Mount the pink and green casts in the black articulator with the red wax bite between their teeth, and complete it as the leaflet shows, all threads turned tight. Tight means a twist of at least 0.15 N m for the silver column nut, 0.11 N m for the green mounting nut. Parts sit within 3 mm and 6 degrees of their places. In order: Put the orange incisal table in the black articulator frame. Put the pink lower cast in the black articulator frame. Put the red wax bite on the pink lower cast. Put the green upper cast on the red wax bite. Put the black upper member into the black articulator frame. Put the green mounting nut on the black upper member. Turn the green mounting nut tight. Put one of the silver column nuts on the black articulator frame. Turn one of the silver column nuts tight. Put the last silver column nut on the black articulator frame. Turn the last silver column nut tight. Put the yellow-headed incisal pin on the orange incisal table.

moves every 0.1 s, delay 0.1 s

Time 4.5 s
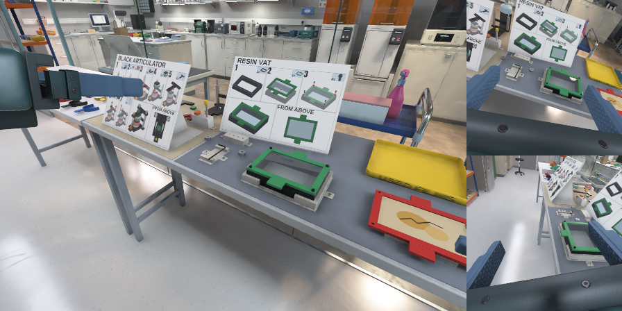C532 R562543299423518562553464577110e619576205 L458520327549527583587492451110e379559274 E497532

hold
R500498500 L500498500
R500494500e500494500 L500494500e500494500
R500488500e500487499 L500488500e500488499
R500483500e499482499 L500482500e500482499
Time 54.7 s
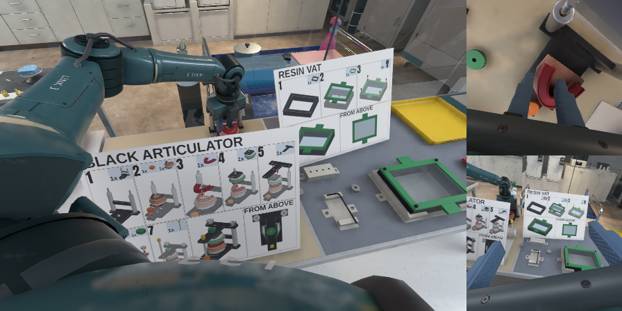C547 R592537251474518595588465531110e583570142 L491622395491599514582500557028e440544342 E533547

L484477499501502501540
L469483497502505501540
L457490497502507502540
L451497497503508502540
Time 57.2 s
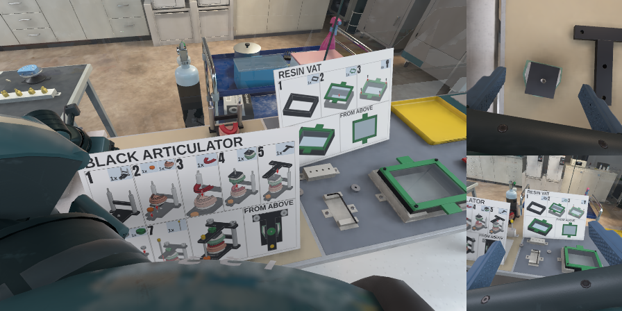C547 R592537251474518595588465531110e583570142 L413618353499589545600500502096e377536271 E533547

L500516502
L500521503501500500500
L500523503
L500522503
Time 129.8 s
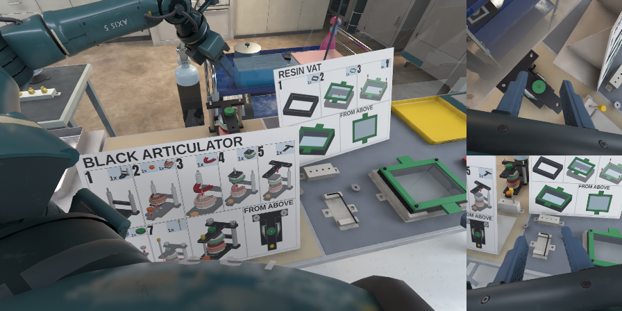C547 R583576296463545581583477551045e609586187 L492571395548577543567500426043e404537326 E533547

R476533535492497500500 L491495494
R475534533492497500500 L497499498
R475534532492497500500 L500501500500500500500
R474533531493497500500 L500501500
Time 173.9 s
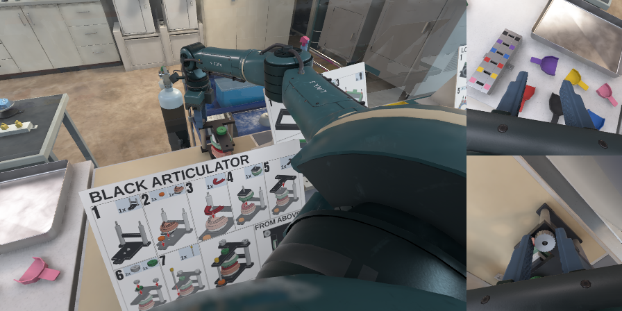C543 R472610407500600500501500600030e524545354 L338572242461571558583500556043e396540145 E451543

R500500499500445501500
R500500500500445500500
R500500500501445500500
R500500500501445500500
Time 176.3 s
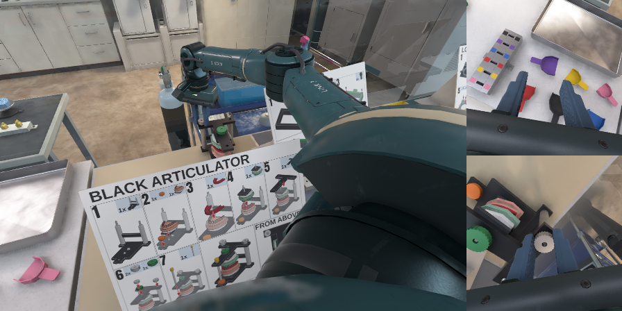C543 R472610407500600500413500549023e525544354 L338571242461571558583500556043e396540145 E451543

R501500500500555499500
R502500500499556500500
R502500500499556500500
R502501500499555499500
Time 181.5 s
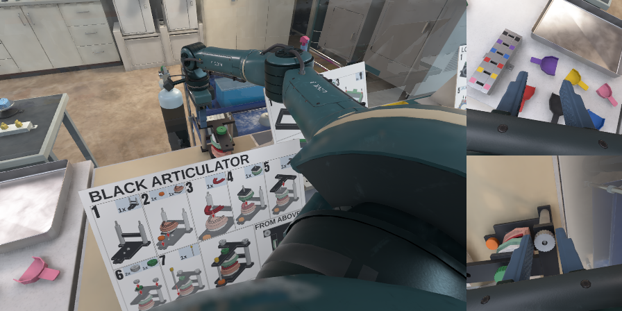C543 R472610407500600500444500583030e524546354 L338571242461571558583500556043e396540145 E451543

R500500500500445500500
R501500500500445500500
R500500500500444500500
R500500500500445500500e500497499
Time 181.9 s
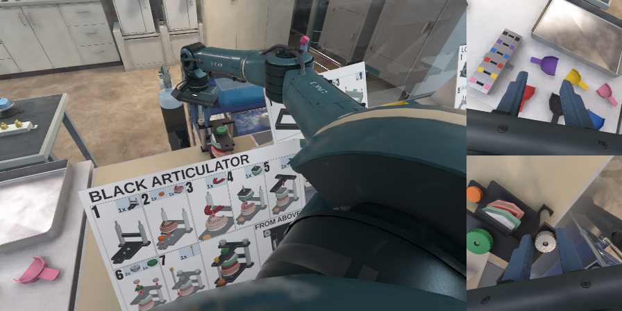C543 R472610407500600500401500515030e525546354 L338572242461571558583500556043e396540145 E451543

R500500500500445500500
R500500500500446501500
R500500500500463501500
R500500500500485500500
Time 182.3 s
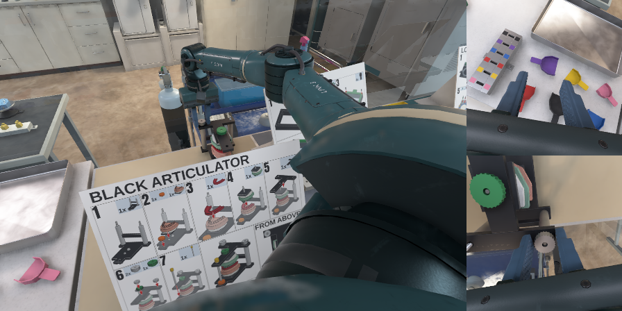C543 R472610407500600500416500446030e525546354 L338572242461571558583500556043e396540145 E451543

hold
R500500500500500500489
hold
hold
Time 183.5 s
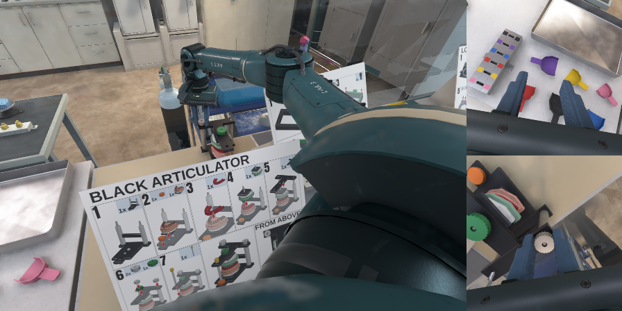C543 R472610407500600500405500530023e525546354 L338572242461571558583500556043e396540144 E451543

R501500500499556500500
R501500500499556499500
R502500500499555499500
R502500500499555499500e499497500
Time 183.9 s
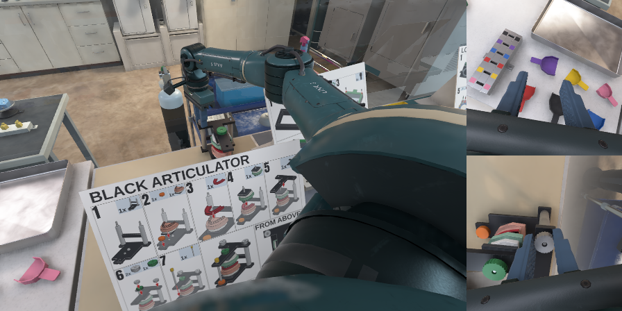C543 R472610407500600500457500590023e525546354 L338572242461571558583500556043e396540144 E451543

R502500500499556499500
R502500500499556499500
R502500499499555499500
R502501499499555499500
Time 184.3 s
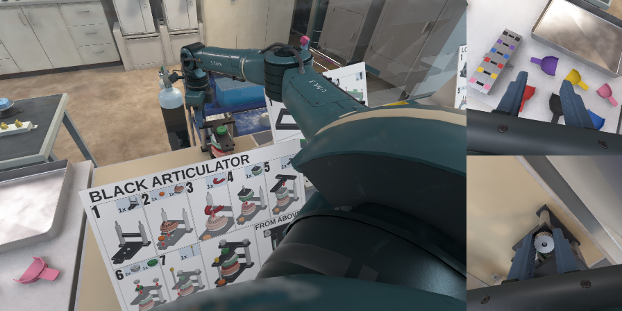C543 R472610407500600500537500593023e524545354 L338572242461571558583500556043e396540144 E451543

R502501499499555499500
R502500499499555499500
R502500498499555500500
R502500498499556500500
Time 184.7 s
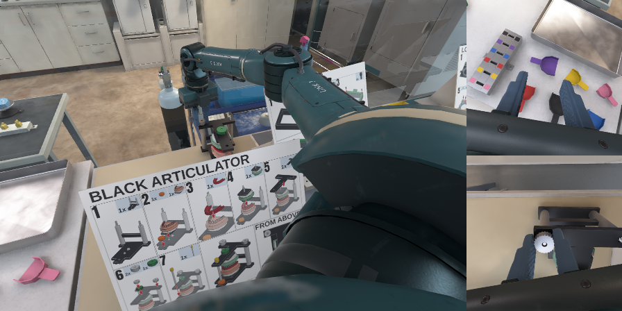C543 R472610407500600501593500536023e524545354 L338572242461571558583500556043e396540144 E451543

R502500498499555500500
R501501498499555500500
R501501498498555500500
R501500498498555500500
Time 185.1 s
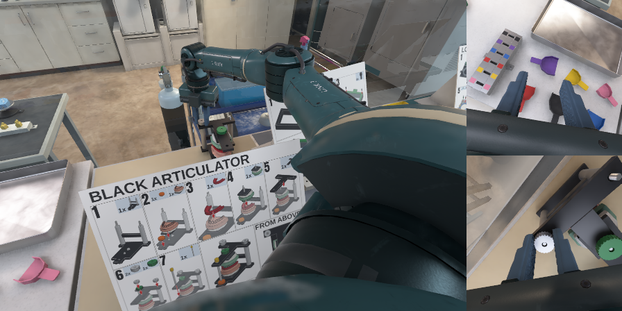C543 R472610407500600501590500456023e525545354 L338572242461571558583500556043e396540144 E451543

R501500498499555500500e500496501
R501500498499555499500
R500500498499555499500
R500500498499555500500
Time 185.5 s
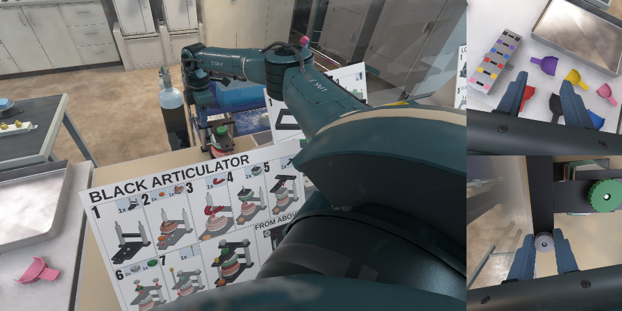C543 R472610407500600501529501404023e525544354 L338572242461571558583500556043e396540145 E451543

R500500499499556500500
R500500499499554500500
R500500499499537500500
R500500499499515500500
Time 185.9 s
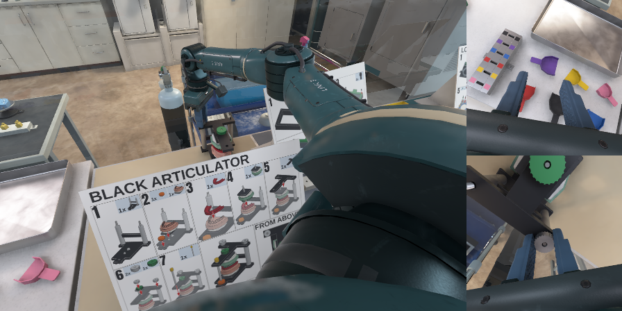C543 R472611407500600501459501409023e525544354 L338572242461571558583500556043e396540145 E451543

R500500500499503500500
hold
hold
R500500500500500500510
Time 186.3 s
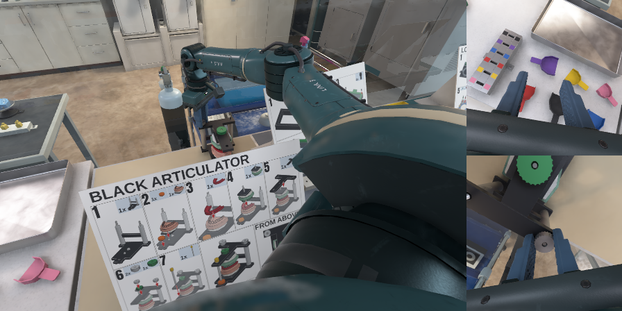C543 R472610407500600500456500410023e524544354 L338572242461571558583500556043e396540145 E451543

R500500500500500500507
hold
hold
R500500499500499500500
R500500500500483500500
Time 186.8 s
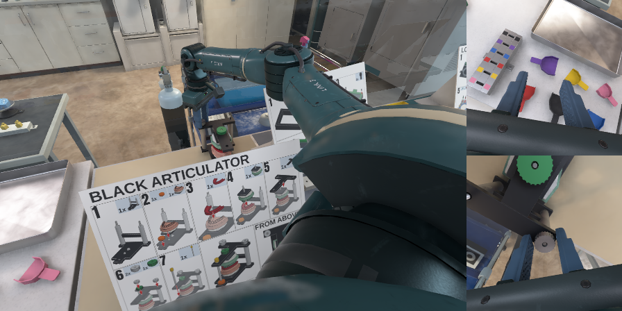C543 R472610407500600500456500410030e525544354 L338572242461571558583500556043e396540145 E451543

R500500500500463500500
R500500500500452500500
R500500500500450500500
R500500500500450501500
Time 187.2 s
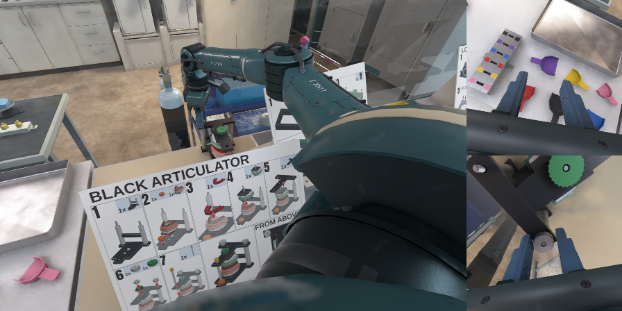C543 R472610407500600500509500400030e524545354 L338572242461571558583500556043e396540145 E451543

R500500500500450501500
R500500501500450500500
R500500500501449500500
R499500500501449500500
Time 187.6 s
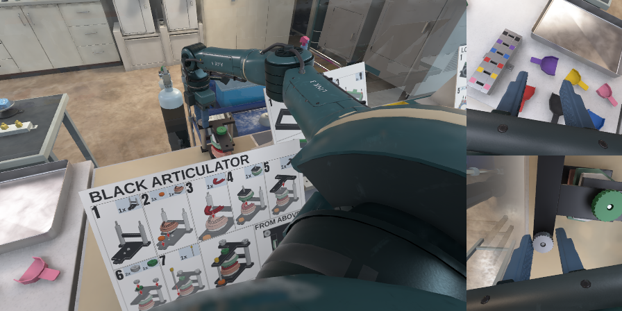C543 R472610407500600500574500433030e524545354 L338572242461571558583500556043e396540145 E451543

R500500501500450500500
R499500500500450500500
R500500500500450501500
R501500500500450501500
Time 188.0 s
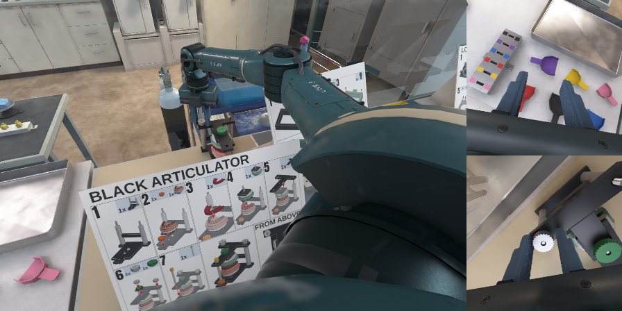C543 R472610407500600500600500502030e524545354 L338572242461571558583500556043e396540144 E451543

R500500500501449500500
R499500500501449500500
R500500500500450500500
R500500500500450500500
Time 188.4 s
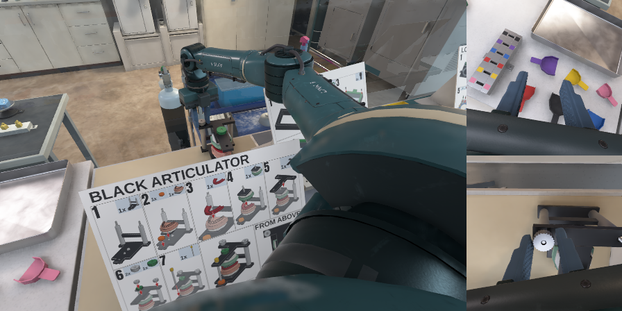C543 R472610407500600500571500570030e524546354 L338572242461571558583500556043e396540145 E451543

R500500500500451501500e501497500
R500500499500466501500
R500500500
R500500500500498500500
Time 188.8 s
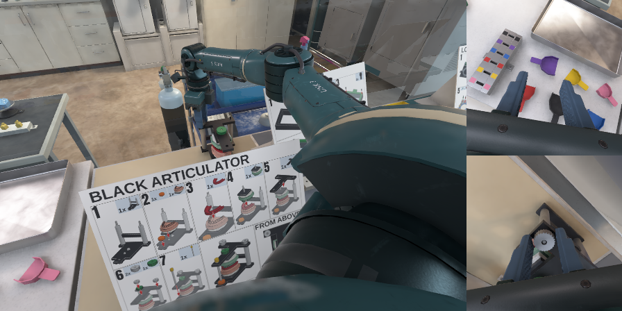C543 R472610407500600500521500598030e525545354 L338572242461571558583500556043e396540145 E451543

R500500500500500500488
hold
hold
hold
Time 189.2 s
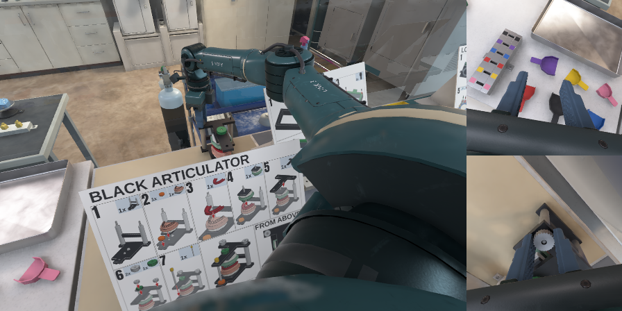C543 R472610407500600500521500598024e525545354 L338572242461571558583500556043e396540144 E451543

R500500500500502500500
R500500500500516499500
R500500500500534499500
R500500500500544500500
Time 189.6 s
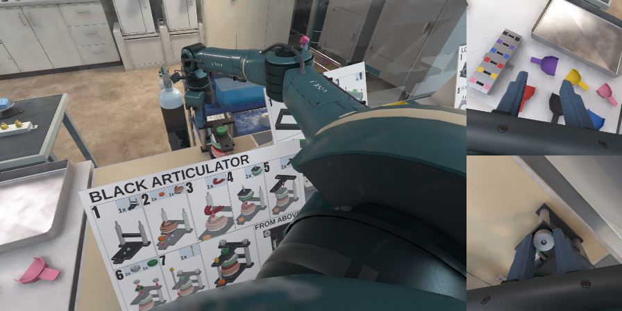C543 R472610407500600500537500593024e524545354 L338572242461571558583500556043e396540145 E451543

R500500500500546500500
R500500500499546500500
R500500501499546500500
R500500501500546500500
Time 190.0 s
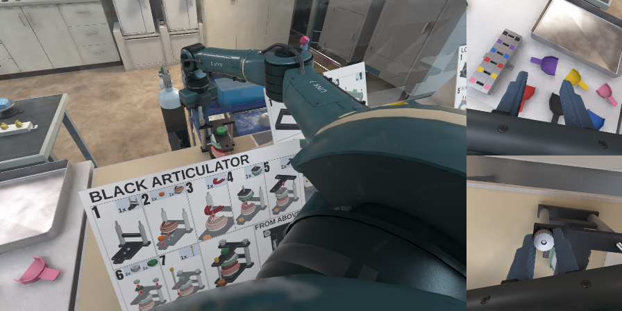C543 R472611407500600500587500549024e524545354 L338572242461571558583500556043e396540145 E451543

R501500501500547500500
R501500501500547500500
R501500501500547500500
R502500501500547500500
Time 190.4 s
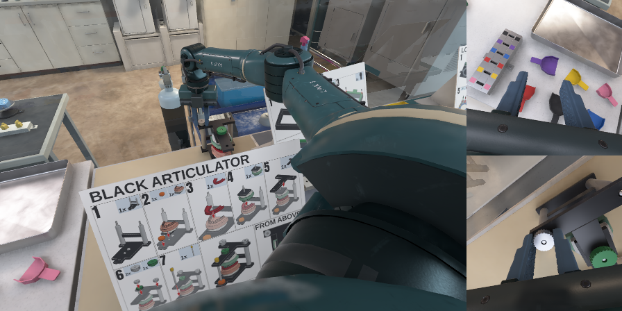C543 R472611407500600500598500482024e525545354 L338572242461571558583500556043e396540145 E451543

R502500501500545499500
R502500501500531499500
hold
R502500501500503500500
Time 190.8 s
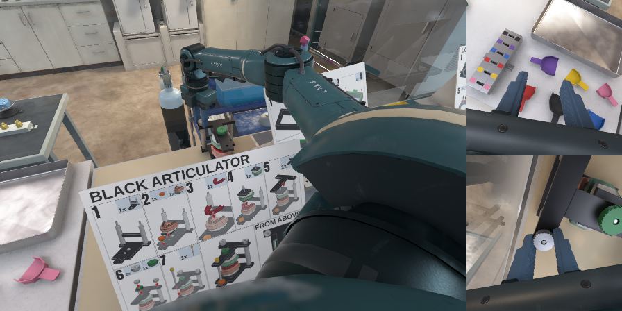C543 R472611407500600500576500435024e525545354 L338572242461571558583500556043e396540145 E451543

hold
hold
R502500501500510499492
R502500500499520499500
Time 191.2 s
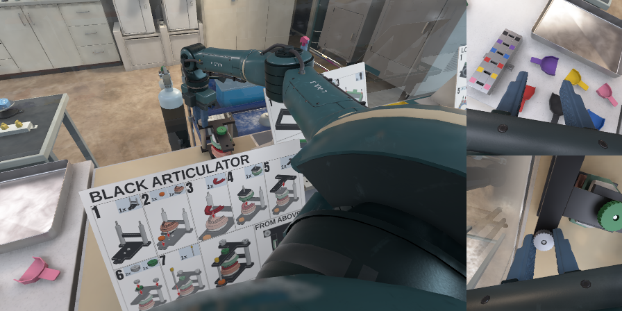C543 R472611407500600500574500432024e525545354 L338572242461571558583500556043e396540145 E451543

R503500500499525500500
R503500500500525499500
R503500500500525499500e499495501
R502501500499525499500
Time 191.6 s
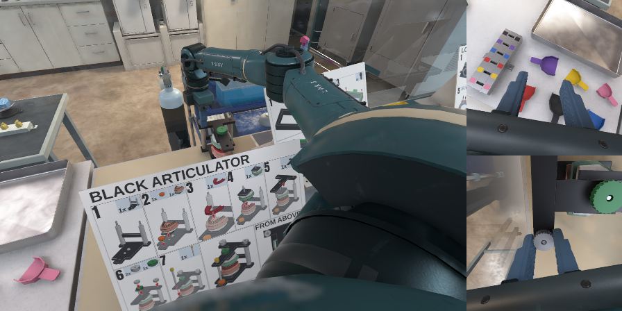C543 R472610407500600500545501411024e525545354 L338572242461571558583500556043e396540144 E451543

R502501500499526499500
R502501500500524499500
R502500499500515500500
hold
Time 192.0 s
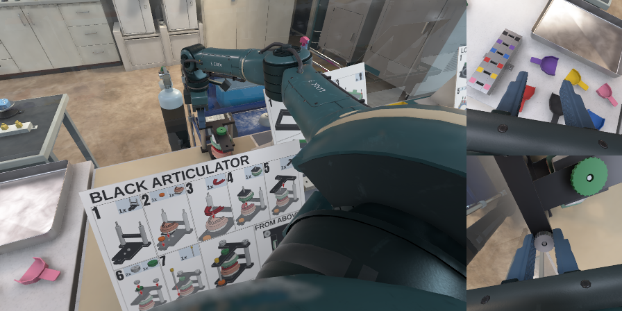C543 R472611407500600500512500401023e524545354 L338572242461571558583500556043e396540144 E451543

hold
R501500499500506499500
R501500499500513499500
R501500499499515500500
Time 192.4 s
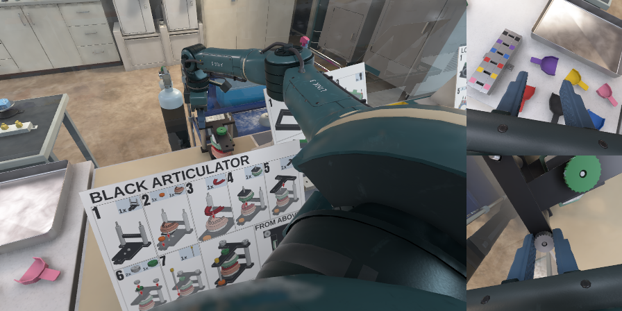C543 R472611407500600501504501400023e525544354 L338572242461571558583500556043e396540144 E451543

R501500499499514500500
R501500499499510500500
hold
hold
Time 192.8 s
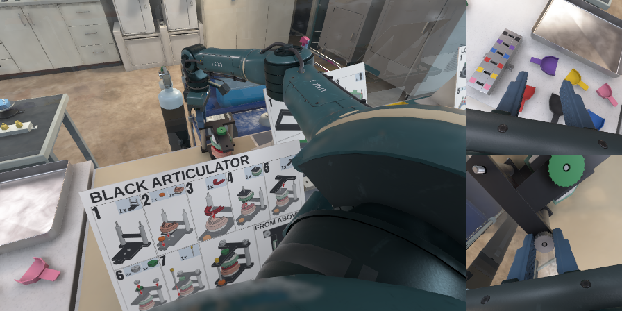C543 R472611407500600500488500401023e525545354 L338572242461571558583500556043e396540144 E451543

R500500499500500500514
hold
R500500500
hold
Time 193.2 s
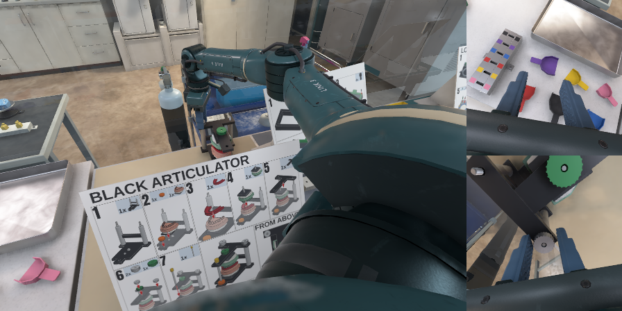C543 R472611407500600500488500401037e525545354 L338572242461571558583500556043e396540145 E451543

hold
R500499500
R500497500
hold
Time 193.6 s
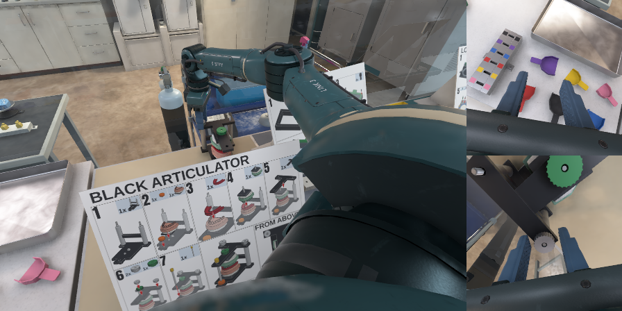C543 R472611407500600500488500401037e525544354 L338572242461571558583500556043e396540144 E451543

hold
hold
R500489500500500500508
R500477499
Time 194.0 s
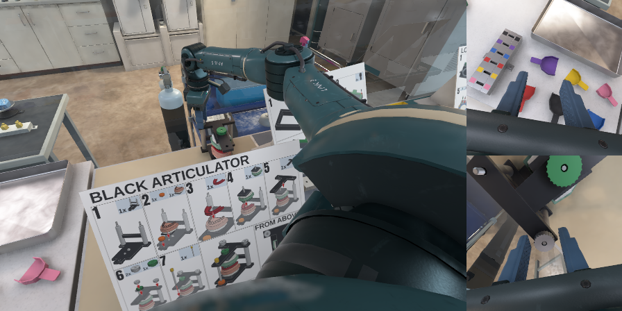C543 R472609407500600500488500401043e525544354 L338572242461571558583500556043e396540144 E451543

R502466497500496500500
R507460494500491500500
R516459487500487500500
R525463478500485500500
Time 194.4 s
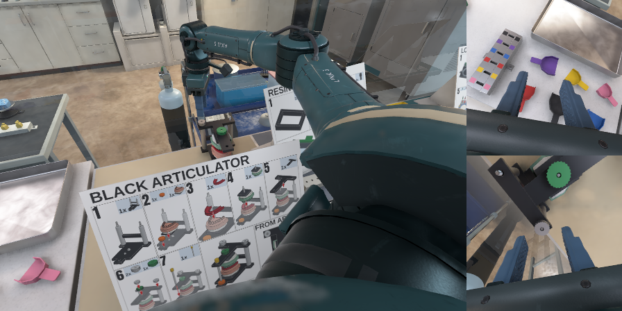C543 R476593404500600500499500400045e533537355 L338572242461571558583500556043e396540144 E451543

R532472471500484500500
R536481468499483500500
R539489466499483499500
R540494465499482499500
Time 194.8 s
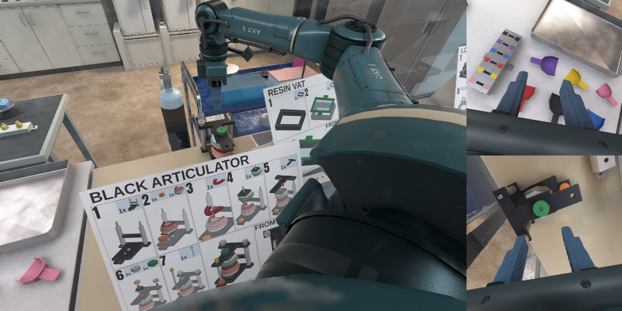C543 R491584391500600501524501403045e555535352 L338572242461571559583500556043e396540144 E451543

R540498465499482500500
R540499467499482500500
R541500470500481500500
R541500472500481500500
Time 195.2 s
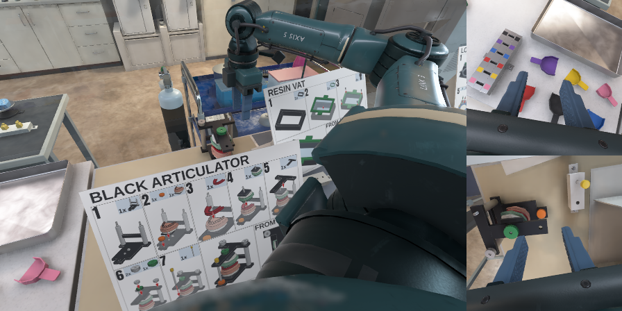C543 R508583377500600501549501413045e575537343 L338572242461571559583500556043e396540144 E451543

R542501475499482499500
R543501477499482499500e534510469
R544500480499481500500e533513466
R545500482499481500500e529514466
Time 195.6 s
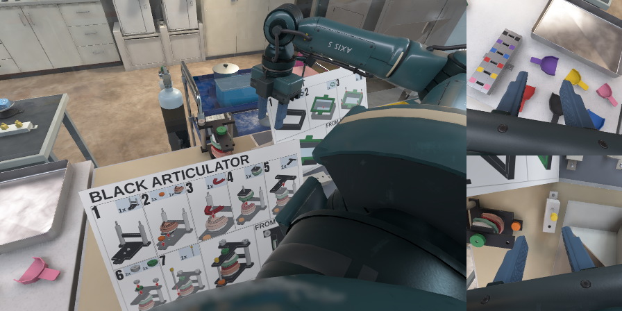C543 R527582367500600500571500430045e591541329 L338572242461571558583500556043e396540144 E451543

R545500485500482500500
R546500486500482499500
R546500488499482499500e523494462
R547500491500482500500e520483461
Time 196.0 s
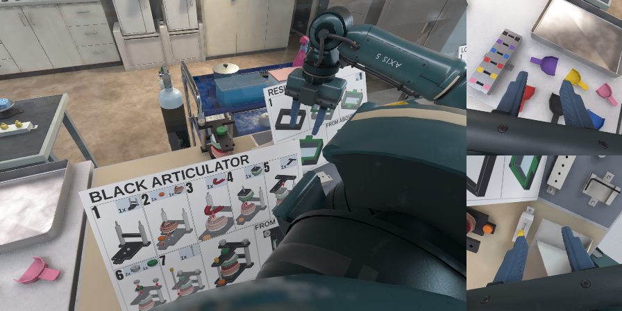C543 R546583361500600500587500451045e602544313 L338572242461571558583500556043e396540144 E451543

R548501494500482499500e518483461
R548504495500481499500
R547512495500481500500
R545520495500482500500
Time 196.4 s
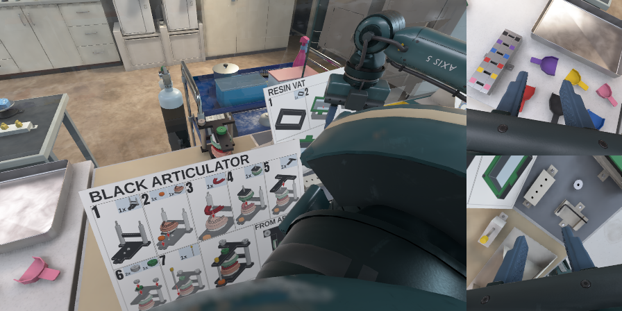C543 R567585359500600500597500477045e608539297 L338572242461571559583500556043e396540145 E451543

R541529495500482499500e505507472
R535537496501482499500
R528544497501482500500
R523547498500483500500e501509490
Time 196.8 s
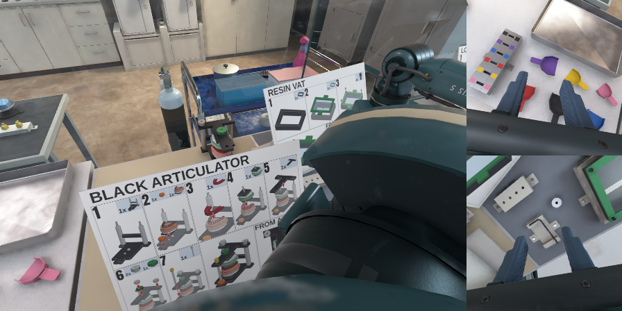C543 R582601357500600500600500504045e610542287 L338572242461571558583500556043e396540145 E451543

R516549498500484499500e500512496
R511549499500485499500
R507544499500487500500
R504537500500489500500
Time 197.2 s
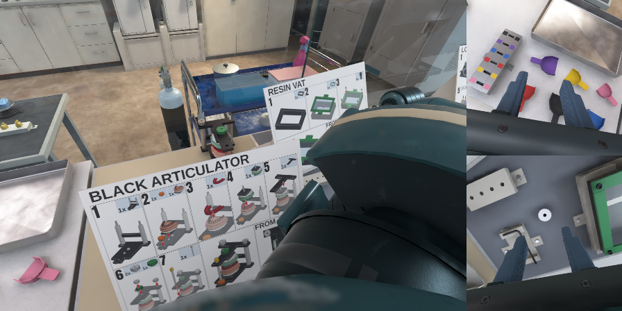C543 R587621356500600499597500526045e610546288 L338572242461571558583500556043e396540144 E451543

R502528500501492500500e498509506
R500520500501495500500e499507502
R500511500e499505502
R500503500
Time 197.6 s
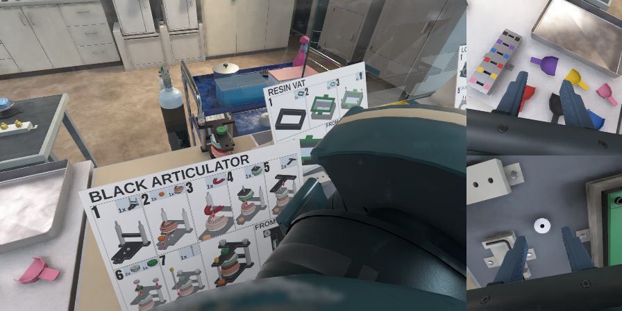C543 R587631356500600500594500534045e609548290 L338572242461571558583500556043e396540145 E451543

hold
hold
R499508501
R498515503500499500500
R498517503
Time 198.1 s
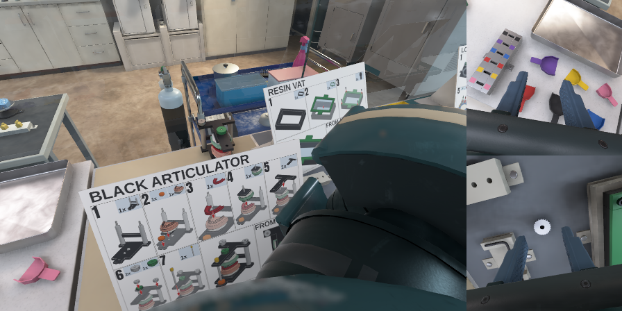C543 R587633357500600500594500534045e609549291 L338572242461571559583500556043e396540145 E451543

R499516501
R499513500
R499509500e499505502
Re499505501
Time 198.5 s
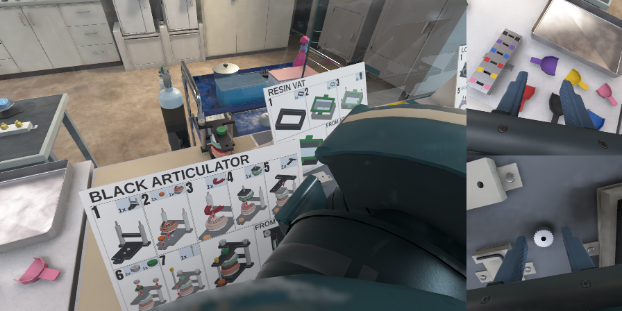C543 R587639357500600500594500535045e608551293 L338572242461571558583500556043e396540145 E451543

R501501500
hold
R500500500500500500460
R500500500500500500460
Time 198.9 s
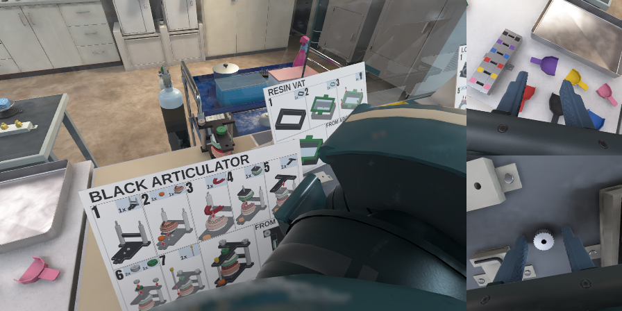C543 R587640357500600500594500535045e608552293 L338572242461571558583500556043e396540145 E451543

R500500500500500500460
R500500500500500500464
hold
hold
